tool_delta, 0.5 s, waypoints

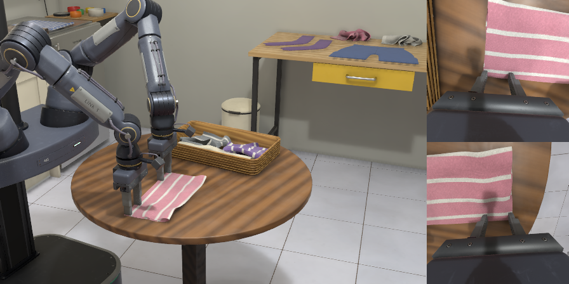R -219 716 1249, 0 100 0, -32 0 -95, 46. L -151 716 1451, 0 100 0, -32 0 -95, 47. Camera 731, 0 39 92, 100 0 0

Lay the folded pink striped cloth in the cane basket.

R496502477500500500510 L502503479500500500506
